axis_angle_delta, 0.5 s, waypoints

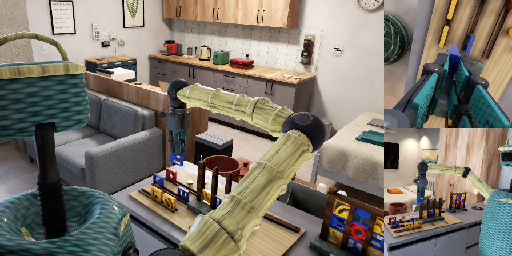R 717 -111 287, 0 1 -100, 83 -56 0, 11. Base. Camera -429 -320 821, 93 12 -36, 15 -99 4

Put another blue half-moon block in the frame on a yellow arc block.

position: 1.2 -10.8 4.1; rotation: -0.60 0.80 -0.09 0.5; gripper: 0.0
base: 0.0 0.0 0.0
